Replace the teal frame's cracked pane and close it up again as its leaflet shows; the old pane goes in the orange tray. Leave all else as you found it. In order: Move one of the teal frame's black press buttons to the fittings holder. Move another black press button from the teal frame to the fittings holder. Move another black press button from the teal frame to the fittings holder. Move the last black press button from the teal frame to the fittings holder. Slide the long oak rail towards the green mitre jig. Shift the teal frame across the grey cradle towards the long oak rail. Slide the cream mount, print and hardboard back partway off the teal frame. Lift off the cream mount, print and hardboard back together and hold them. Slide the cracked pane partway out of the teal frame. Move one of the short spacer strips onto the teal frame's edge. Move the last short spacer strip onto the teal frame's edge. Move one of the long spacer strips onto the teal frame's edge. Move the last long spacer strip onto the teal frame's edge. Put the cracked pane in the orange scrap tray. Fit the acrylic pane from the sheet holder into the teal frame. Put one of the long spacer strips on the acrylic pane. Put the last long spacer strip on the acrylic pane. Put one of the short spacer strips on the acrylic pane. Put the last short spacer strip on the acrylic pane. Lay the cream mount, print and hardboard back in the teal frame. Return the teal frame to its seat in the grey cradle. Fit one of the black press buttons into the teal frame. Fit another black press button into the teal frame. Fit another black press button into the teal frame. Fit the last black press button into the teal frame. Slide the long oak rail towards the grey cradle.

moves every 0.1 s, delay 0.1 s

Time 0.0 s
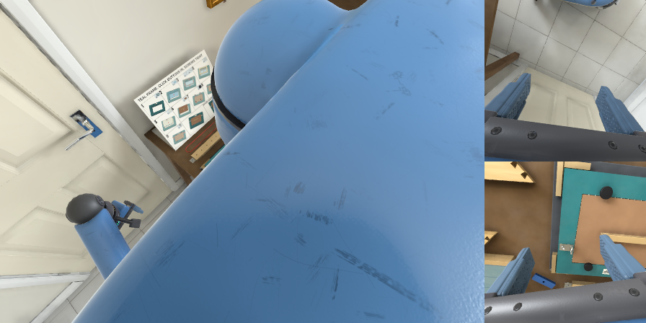C564 R518704387500600500461500408094e511649308 L403688280500600500461500408094e448645216 E433564

hold
E509499
E531496
E562492
E594488
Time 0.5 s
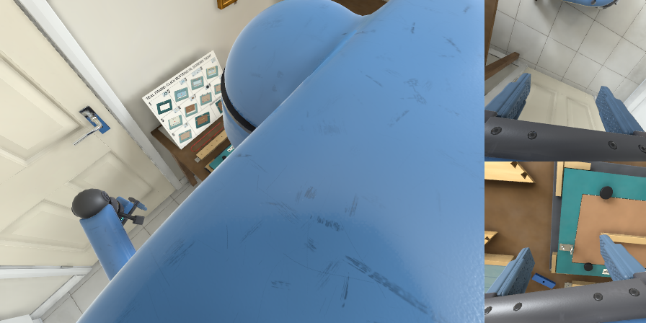C563 R535704384500600500450500413094e520649306 L409688290500600500450500413094e446645222 E440563

E621484
E639482
E644481
E637482
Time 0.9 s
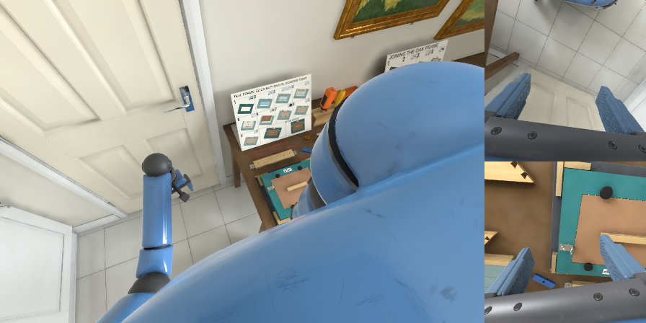C559 R602705348500600500415500447094e552650287 L447689326500600500415500447094e447646247 E468559

E618485
E590489
E554493
hold
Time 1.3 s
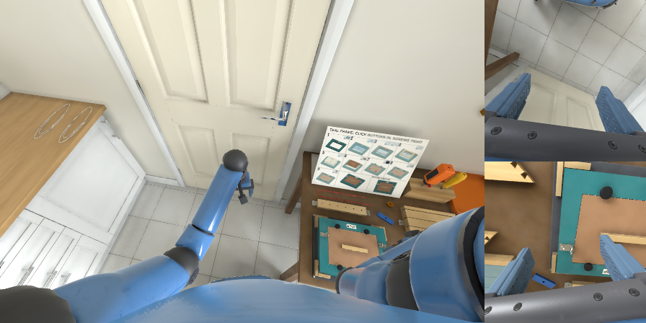C555 R645706284500600500400500494094e571652254 L498690339500600500400500494094e461647270 E497555

hold
hold
hold
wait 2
R486498510500493500460 L496501496504512496460
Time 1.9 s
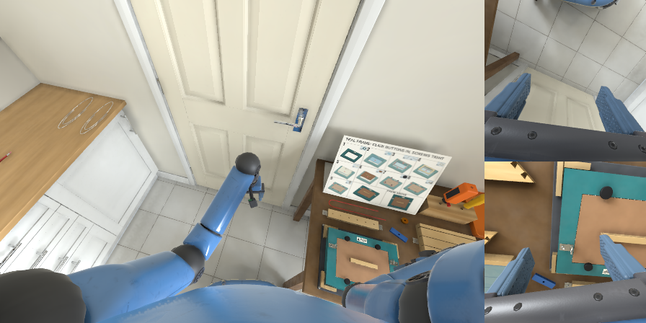C555 R648707276500600500400500499094e573652250 L504690339500600500400500499094e463648272 E500555

R472495520500486500460 L493502493507524493460
R463493526500483500460 L491502491508528492460
R458493529500481500500 L491502491508528492500
R456494528500480500460 L492502491508528492500
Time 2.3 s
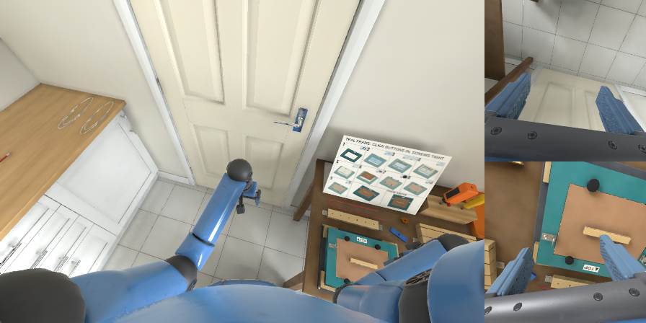C555 R635705285500600500402500478081e563653249 L501691336512599508406508534087e456652261 E500555

R455494526500481501460 L493502491508528491460
R454495523501482501471 L493502491508528491466
R452496520501483501500 L493502490509528492500
R450495517500484501500 L492502489509528492500
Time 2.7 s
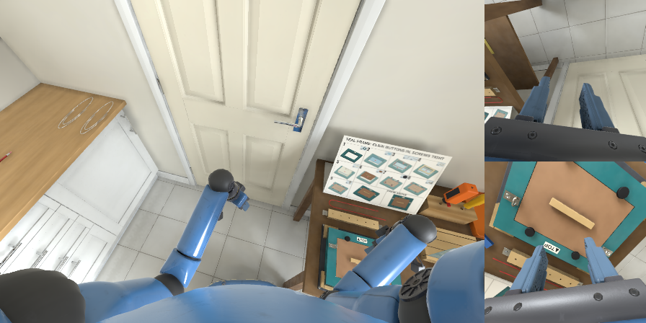C555 R615702296500600500413500451044e553654244 L498692332529595512431512572031e449653251 E500555

R449495513500485500500 L492501489508528492500
R448496510501487500500 L492501489508528492500
R448496507501489501500 L492501489508528492500
R448497505500490501500 L493501489508528492500
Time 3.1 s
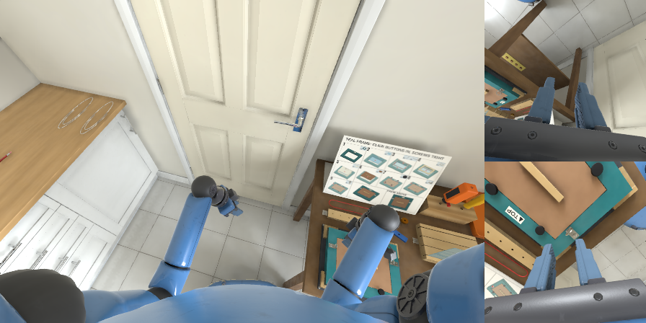C555 R592700301501600500425501433030e548653234 L494693327545589507469508595031e447654246 E500555

R448498502500490501500 L493501489508526492500
R448497501500490501500 L495501493505516495500
R448497501500491501500
R447498501500492501500
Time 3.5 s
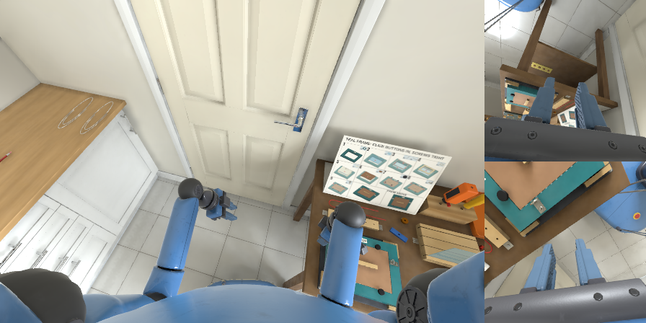C555 R572699302501600500435501424030e549652227 L492693323555584501499500600031e446654245 E500555

R447497501500491501500
R447497501500491502500
R447497501500491502500
R447497501500491501500
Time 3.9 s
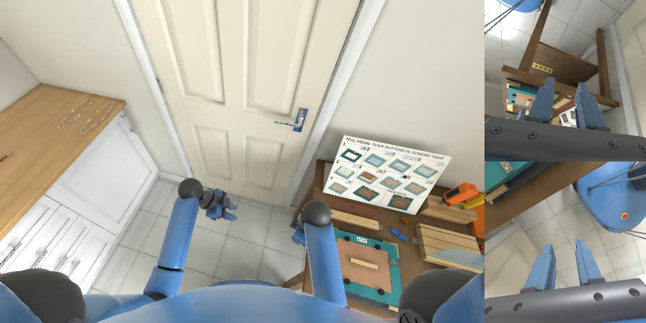C555 R545697302501600500448500414030e557652225 L492693323554584500499500600031e446654245 E500555

R447497501500491501500
R447497501500491501500
R450498501500492501500
R460498501500494501500
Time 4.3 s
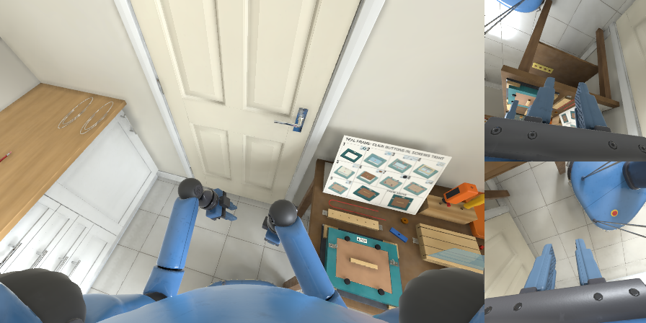C555 R525696302501600500459501409030e560653232 L492693323554584500499500600031e446654245 E500555

R472498501500495501500
R485499501
hold
hold
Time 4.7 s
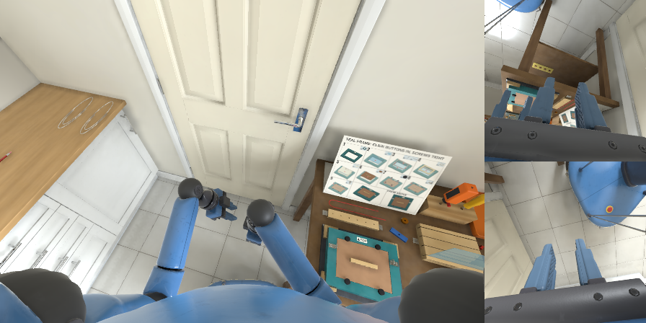C555 R512696303501600500467501406030e558654239 L492693323554584500499500600031e446654245 E500555

R500500500
B499500500
B491499496
B477497489
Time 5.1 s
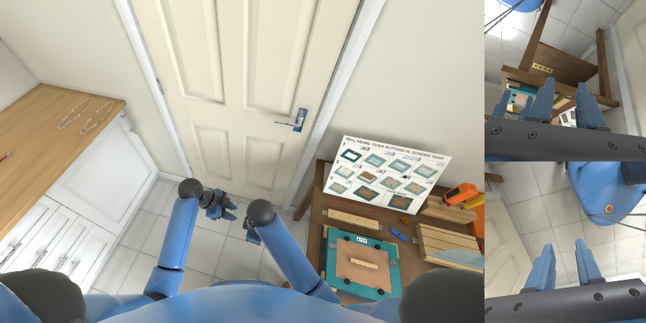C555 R512696303500600500466500406030e557654239 L492693323554584500499500600031e446654245 E500555

B463496483
B453495478
B447494476
B448494477
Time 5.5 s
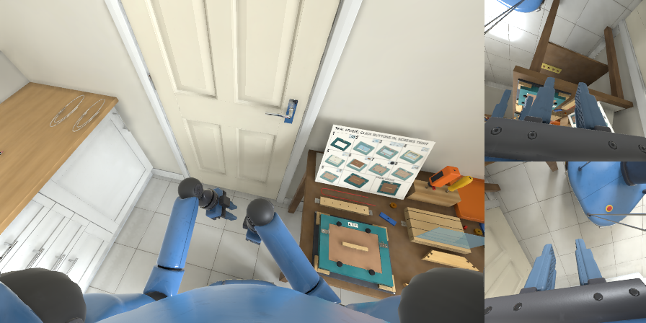C555 R512696302500600500466500406030e558654235 L492693323554584500499500600031e447654241 E500555

B456495480
B469497484
R498501506499500500500 B484499492
B497497497
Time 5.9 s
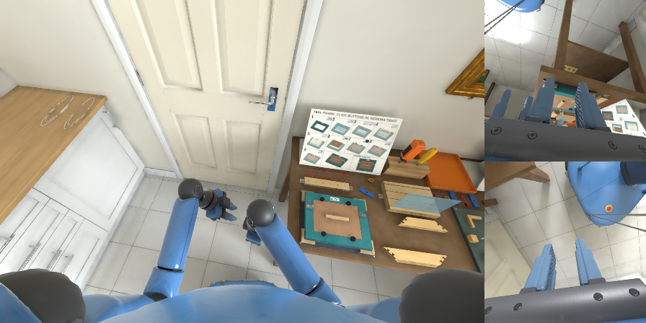C555 R512695304500600501466501406030e557654241 L492693324554584501499499600031e446654247 E500555

B502491497
B502482494
B500473492
B500465489
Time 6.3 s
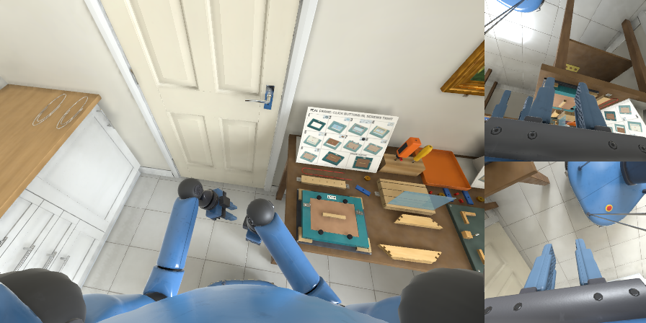C555 R513696302501600500466500406030e561654237 L493693322555584500499500600031e450654243 E500555

B501458487
B502453485
B502449483
B502446483
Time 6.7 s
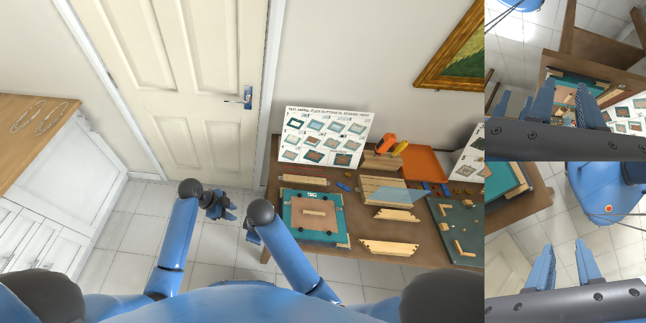C555 R512695303500600500466500406030e560654239 L492693323554584500499500600031e449654246 E500555

B502445482
B501445482
B501446483
B502449484
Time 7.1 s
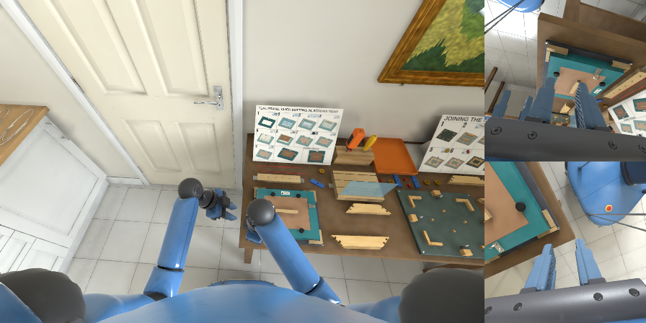C555 R512696303500600500466500406030e560654238 L492693323554584500499500600031e449654245 E500555

R499500500 B502454485
B501460487
B501467489
B501475491
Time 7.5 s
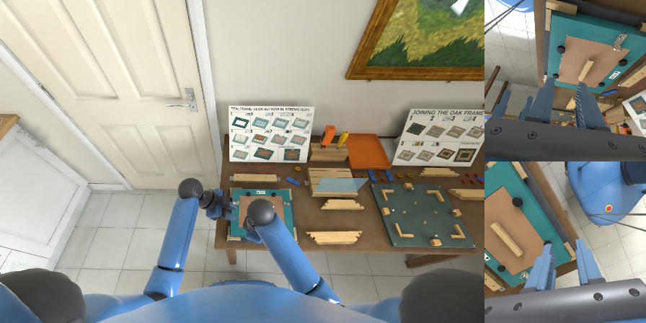C555 R511696302500600500466500406030e558654238 L491693323554584500499500600031e447654245 E500555

B501483494
B500492498
B504495500
B512492500
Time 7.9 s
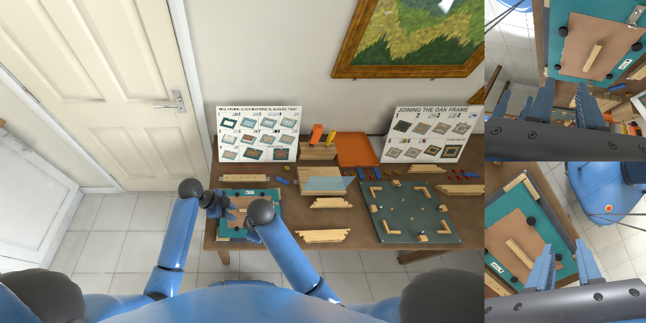C555 R511696303500600500466500406030e556654240 L491693323554584500499500600031e445654246 E500555

B520485500
B526480500
B529478500
B526480499
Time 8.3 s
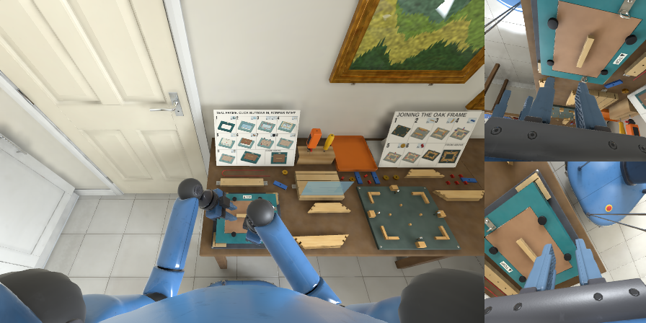C555 R512695303500600500466500406030e559654241 L492693323555584500499500600031e448654247 E500555

B519485500
B509493500
hold
hold
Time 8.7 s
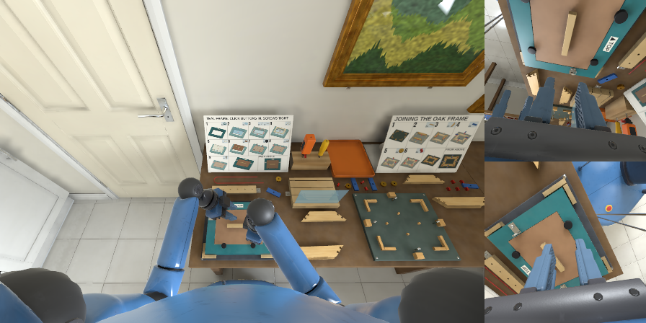C555 R511696302500600500466499406030e556654237 L491693322554584500499501600031e445654243 E500555

hold
hold
hold
hold
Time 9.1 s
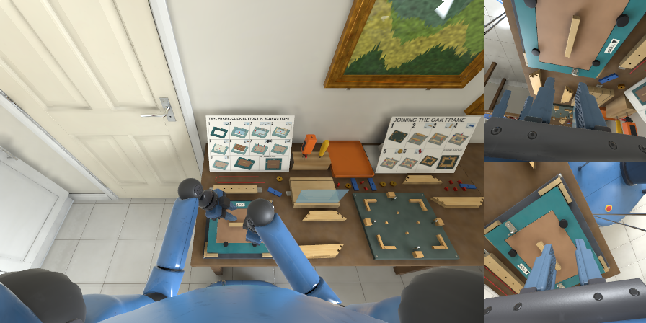C555 R512695303500600500466500406030e558654240 L492693323554584500499500600031e447654245 E500555

hold
hold
hold
R500503499e500503500 L500503500e500503500
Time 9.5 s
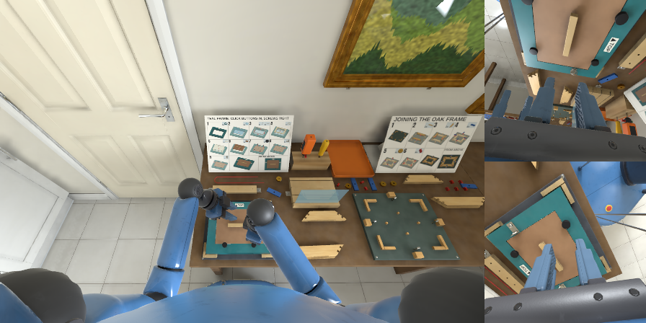C555 R512696303500600500466500406030e557654239 L492693323554584500499500600031e446654245 E500555

R501510501e500510500 L501510501e500510500
R501518501e500517500 L501517501e500517500
R500523501e500520500 L500523500e500520499
R500525500e501520499 L500525500e500520499
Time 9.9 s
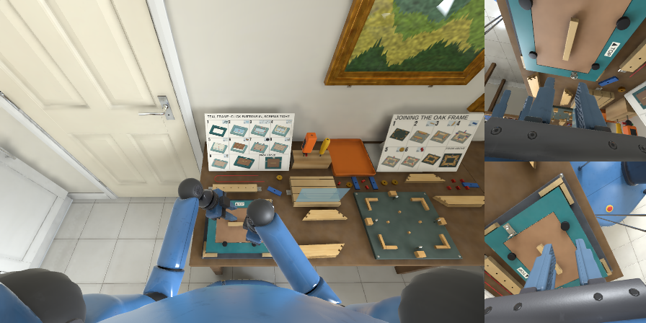C555 R512696303500600500466500406030e557654239 L492694323554584500499500600031e446654245 E500555

R499522499e500520499 L499522500e500520500
R499519499e500520500 L500520499e500520500
R500518500e500520500 L500518500e500520500
R501515501e499520501 L500515500e500520500
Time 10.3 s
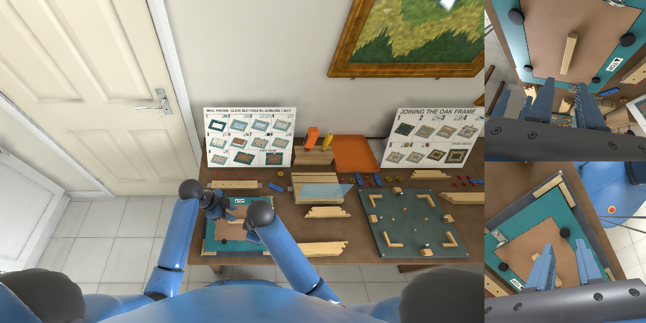C555 R512697303500600500466500406030e558655239 L492695323554584500499500600031e446655245 E500555

R501508500e499516501 L500509500e500516501
R500502500
hold
hold
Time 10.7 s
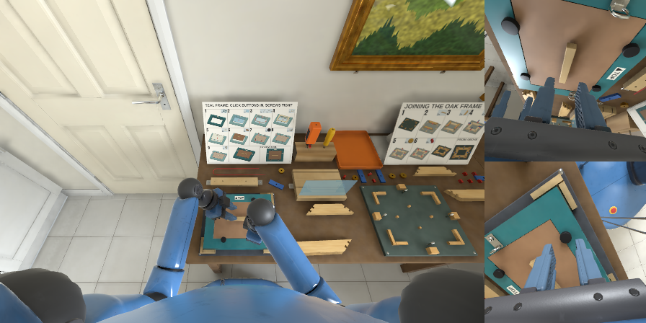C555 R512695303500600500466500406030e557654239 L492693323554584500499500600031e446654245 E500555

hold
R500503500 L500501500
R500513500 L500509500
R500524499 L500518500
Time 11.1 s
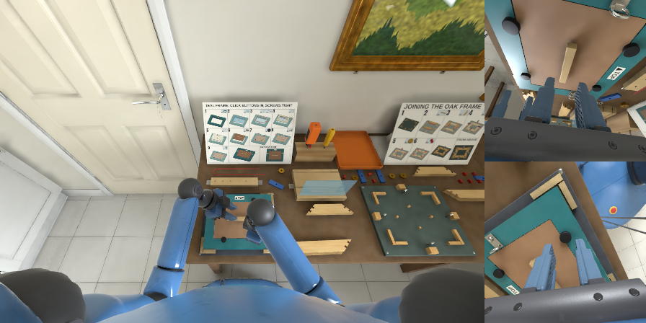C555 R512697303500600500466500406030e557654239 L492694323554584500499500600031e446654245 E500555

R500527499 L500521499
R500524500 L500520499
R500515500 L500518500
L500516500
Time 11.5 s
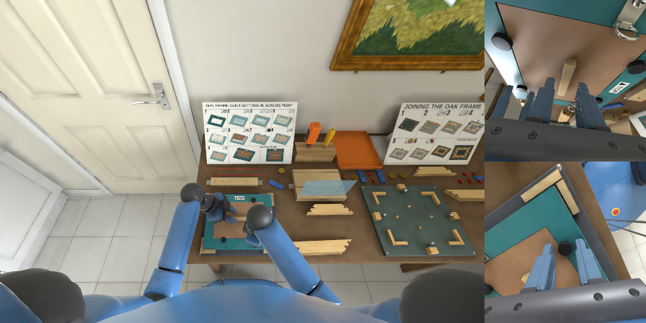C555 R512708303500600500466500406030e558654238 L492703323555584500499500600031e446654244 E500555

L500512500
L499509500
L499507500
hold
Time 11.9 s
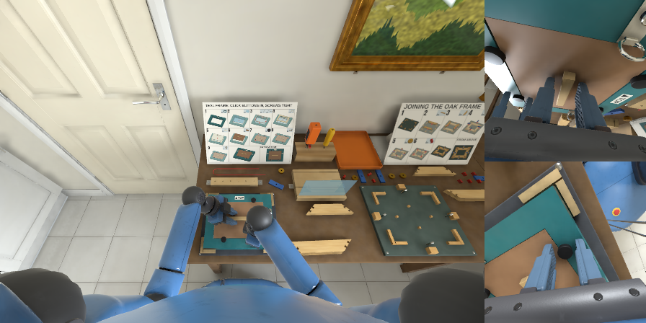C555 R512708303500600500466500406030e558654238 L492706324555583501499500600031e446654245 E500555

hold
R500501500499500500470
hold
R500501500500500500500
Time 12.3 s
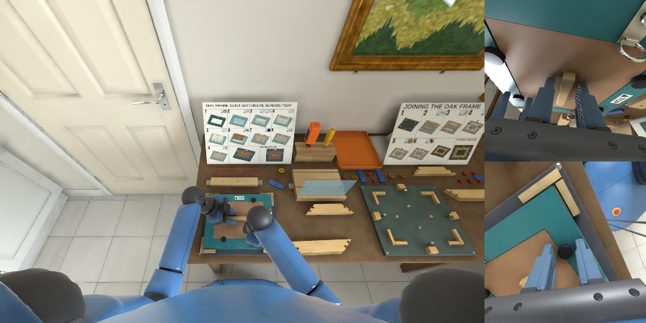C555 R512708303500600500466500406030e558654238 L492706324555583500499500600031e446654245 E500555

hold
hold
hold
R500499500
R500495500
